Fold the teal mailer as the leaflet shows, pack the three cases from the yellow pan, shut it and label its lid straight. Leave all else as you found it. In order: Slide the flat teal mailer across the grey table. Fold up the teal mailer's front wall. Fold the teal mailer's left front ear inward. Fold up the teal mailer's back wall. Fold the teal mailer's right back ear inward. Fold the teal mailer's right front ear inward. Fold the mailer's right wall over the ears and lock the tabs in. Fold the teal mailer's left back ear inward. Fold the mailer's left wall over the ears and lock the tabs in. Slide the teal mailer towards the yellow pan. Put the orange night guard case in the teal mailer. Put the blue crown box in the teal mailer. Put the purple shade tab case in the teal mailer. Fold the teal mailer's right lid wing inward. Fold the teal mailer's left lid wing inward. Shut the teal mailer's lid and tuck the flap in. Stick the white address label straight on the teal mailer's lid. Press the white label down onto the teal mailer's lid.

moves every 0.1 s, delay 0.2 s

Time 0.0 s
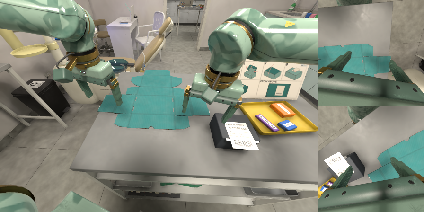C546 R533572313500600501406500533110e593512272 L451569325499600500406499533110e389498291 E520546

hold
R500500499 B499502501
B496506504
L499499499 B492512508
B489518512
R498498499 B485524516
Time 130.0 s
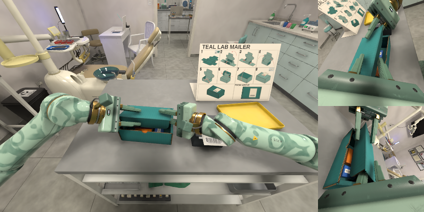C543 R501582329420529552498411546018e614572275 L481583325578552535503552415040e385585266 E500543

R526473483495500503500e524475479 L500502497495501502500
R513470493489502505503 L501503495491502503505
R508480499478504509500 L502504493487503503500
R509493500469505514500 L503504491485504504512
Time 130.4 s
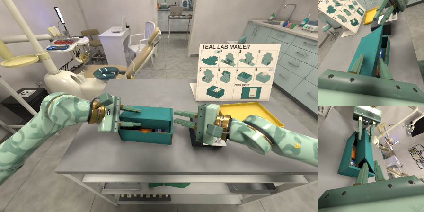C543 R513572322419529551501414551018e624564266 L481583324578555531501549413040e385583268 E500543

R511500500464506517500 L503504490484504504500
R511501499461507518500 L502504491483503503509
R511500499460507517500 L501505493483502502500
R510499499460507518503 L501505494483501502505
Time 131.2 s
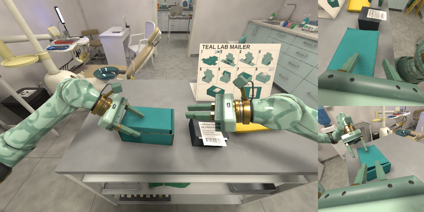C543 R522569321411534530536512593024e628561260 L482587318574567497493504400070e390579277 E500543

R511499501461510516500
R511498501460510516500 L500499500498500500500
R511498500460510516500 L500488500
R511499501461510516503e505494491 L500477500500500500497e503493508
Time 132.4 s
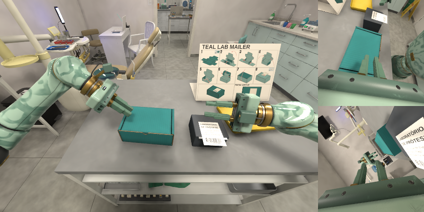C543 R537567323405510531492584447027e634556248 L469577330572569492493496400000e388568282 E500543

R512499503462511519500 L489498510502500501500
R512499503462511519500
R513500503462511518500
R513500503462511519500 L500500499
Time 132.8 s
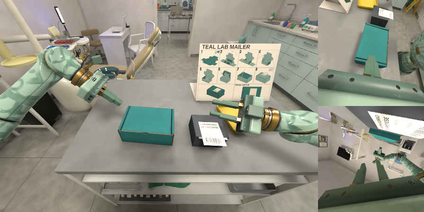C543 R542567325409505542463536414030e635552244 L462576337571571495493500400000e387565283 E500543

R512499503464512521500
R513500503464513522503
R513500503465513523500
R513500503465514524500
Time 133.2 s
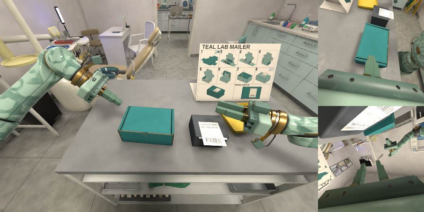C543 R548567327416506554447473420030e637546239 L462576336571571495493500400000e387565283 E500543

R514500503466514524500
R514501503466514524500
R512501502468513522500
R511501502471511520500
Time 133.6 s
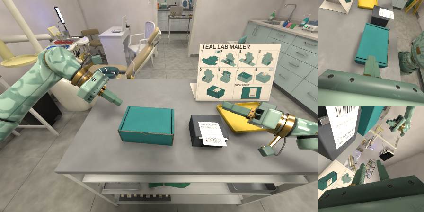C543 R554567328425510566454421459033e637540236 L462576336571571495493500400000e387565283 E500543

R510501502475510517500
R508501501480508514500
R505500500485506510500
R503500500491504507500
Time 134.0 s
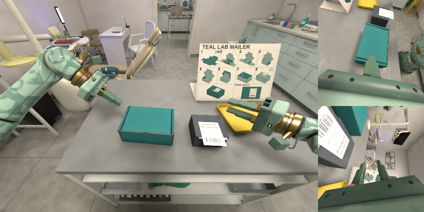C543 R558568329432519571476403503033e637536234 L462576336571571495493500400000e387565283 E500543

R502499500496502503500
hold
R500500500500500500500
R500500500
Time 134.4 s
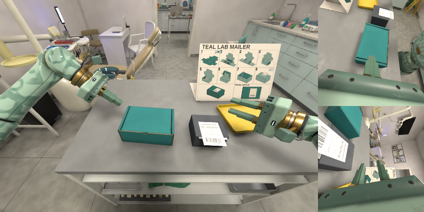C543 R560568329434522572485402516033e637536233 L462576336571571495493500400000e387565283 E500543

hold
B499500500
B491501500
B476502500
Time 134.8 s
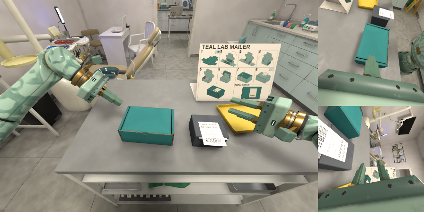C543 R560568329434522572485402516033e637536233 L462576336571571495493500400000e387565282 E500543

B461503500
B451504500
B447504500
B450504500
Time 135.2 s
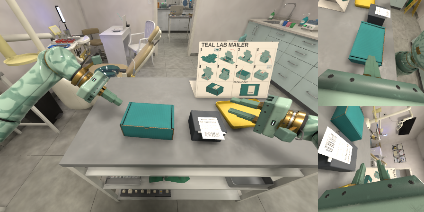C543 R560568329434522572485402516033e637536230 L462576336571571495493500400000e386565279 E500543

B459503501
B474502500
B489501500
hold
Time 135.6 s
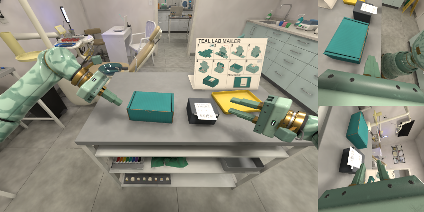C543 R560568330434521572485402515033e637536233 L462576337571571495493500400000e387565283 E500543

hold
hold
hold
hold
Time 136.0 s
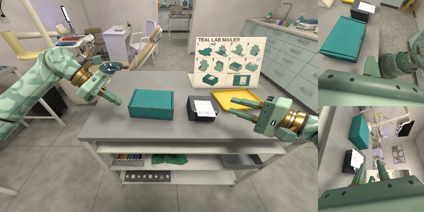C543 R560568329434522572485402516033e637536233 L462576336571571495493500400000e387565282 E500543

hold
R501515499
R502531497500501500500
R503543497
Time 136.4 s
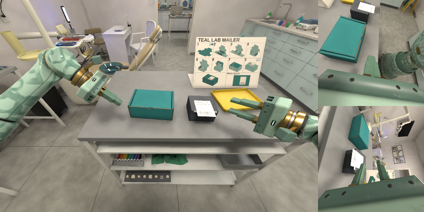C543 R560568329434522572485402516033e637537234 L462576336571571495493500400000e387565282 E500543

R501546500
R493533508502501502500
R485516517503501503500
R483506520503500503500e494529518
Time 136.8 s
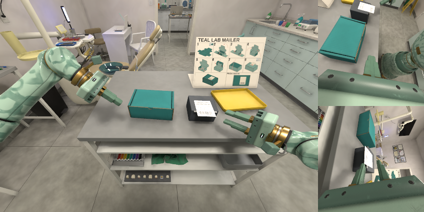C543 R560587330435521573486402515033e637547238 L462576336571571495493500400000e387565283 E500543

R485501517503500502500e494521516
R491499510502500501500e496511510
hold
hold
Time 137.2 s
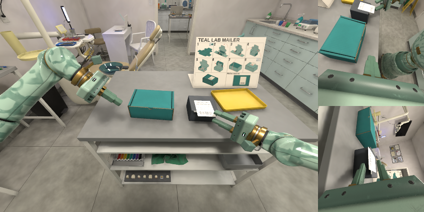C543 R554589337434515574490401511033e634556244 L462576336571571495493500400000e387565282 E500543

R501499499500500500495
hold
hold
R500500500500500500495
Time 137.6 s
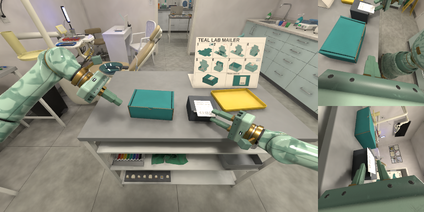C543 R553589338434514574490401511028e634557245 L462576336571571495493500400000e387565283 E500543

hold
R500500499500500500495
R500499499
R500499499500500500495
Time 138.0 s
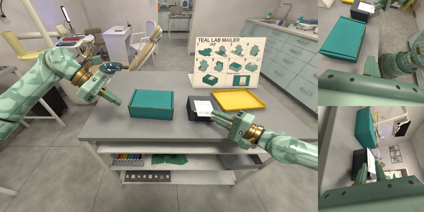C543 R553589338434514574490401511018e634557245 L462576336571571495493500400000e387565283 E500543

hold
R500499500500500500496
hold
R500500500500500500497
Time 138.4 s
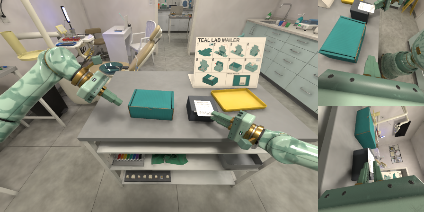C543 R553589338434515574490401511008e634557245 L462576336571571495493500400000e387565283 E500543

hold
hold
hold
hold
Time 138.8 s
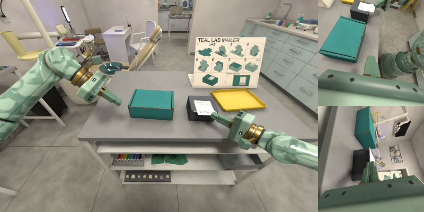C543 R553589338434515574490401511000e634557245 L462576337571571495493500400000e387565283 E500543

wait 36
R500498499
R500490500502501501500
R500481500503501502500
R500475499503500503500
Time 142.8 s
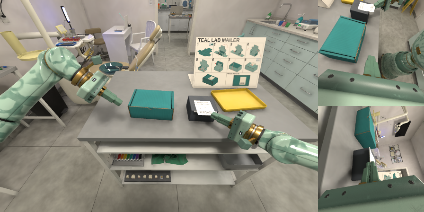C543 R553589338434514574490401511000e634557245 L462576336571571495493500400000e387565282 E500543

R499473499503499503500
R499475500503500503500
R499480500503500502500
R500488499502500501500
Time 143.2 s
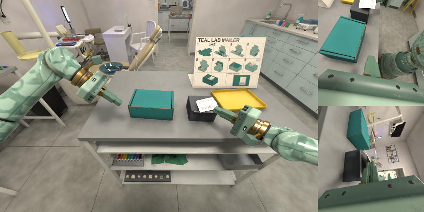C543 R553578338434508574495400506000e635553244 L462576336571571495493500400000e387565283 E500543

R500496499
hold
hold
R487499504 L508499510504500500500
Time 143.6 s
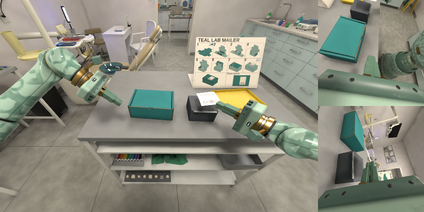C543 R553574338434506575496400504000e635553243 L462576336571571495493500400000e387565283 E500543

R473499508 L516498521508500499500
R462500511 L525498533512500499500
R455500513500501500500 L531497542515500499500
R451500514499501499500 L534497546517500498500
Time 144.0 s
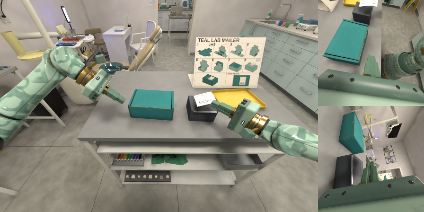C543 R545574340434505575496400504000e632557252 L466576343571570500493508401000e392565287 E500543

R451501514 L534496546518500498500
R452501513499501499500 L533496544517500499500
R452500514e468503546 L531496540516500499500
R452500514499501499500e465502543 L524497531512499499500
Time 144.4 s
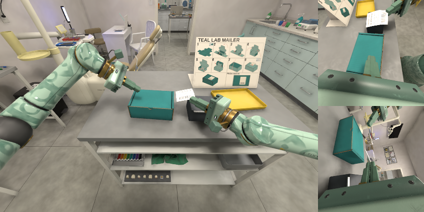C543 R524574346434507575496400505000e622560272 L481575362572567516492532405000e407563297 E500543

R453501514e463504538 L515498521508499499500
R459506512 L508498511505500499500
R468513509
R482518504
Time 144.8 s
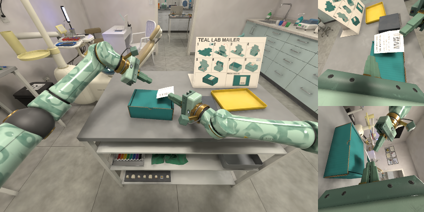C543 R503575352435508576494400506000e606562289 L490574374573563526492545411000e415562300 E500543

R494519501
R500513499
L500499499
hold
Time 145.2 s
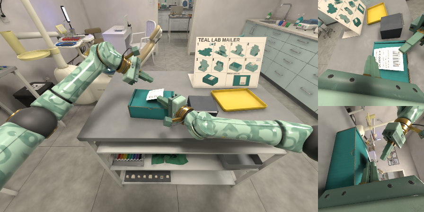C543 R497582354435508576495400506000e601568290 L490574374573563526492546412000e415562300 E500543

hold
hold
R501499500
hold
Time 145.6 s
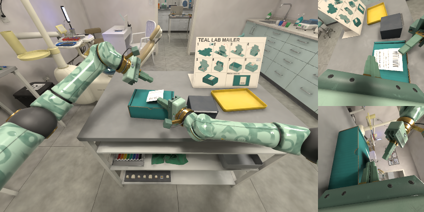C543 R497583354435508576495400506000e601568290 L490574374573563527492546412000e415562300 E500543

hold
hold
R502504496500502500500 L507508499
R504509494500503500500 L515518499
R503508496 L520524499
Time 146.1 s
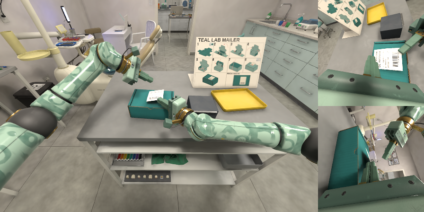C543 R497584353436508577495400507000e601569289 L491575374573563526492546412000e416563300 E500543

R501502498500501499500 L520525498
R500500499 L513520498
R499499499500500500500 L505515499
L501512499e504510497
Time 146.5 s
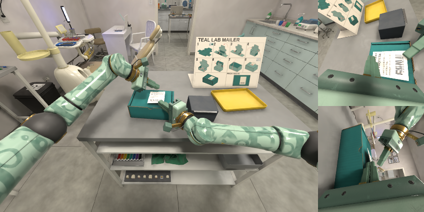C543 R498586352438509578494400507000e601570289 L498585374573563526492546412000e420568300 E500543

L500510499e503509497
L500506500e501504498
hold
R500500499 L500502500
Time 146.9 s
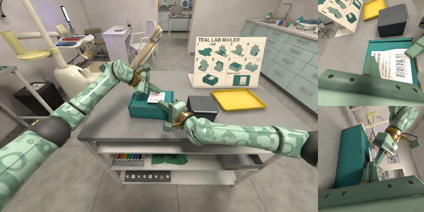C543 R498586353438509578494400507001e601570289 L499589374574562526492546412000e421571299 E500543

hold
hold
hold
L500503500
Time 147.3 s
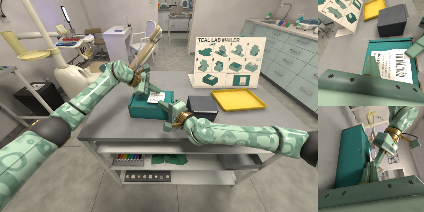C543 R498586353438509578494400507001e601570289 L499589374574562526492546412000e421571299 E500543

R500499499500500500509 L500504500
R500497499 L500505500
R500496500
R501497501 L500505500
R502498499
